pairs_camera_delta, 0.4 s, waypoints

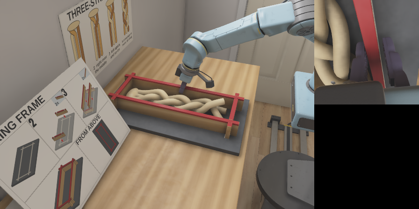R 96 -58 1089, -22 71 67, 34 -58 74, 21. Base. Camera 687, 0 -79 -62

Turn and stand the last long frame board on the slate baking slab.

position x=+3 y=-38 z=-28
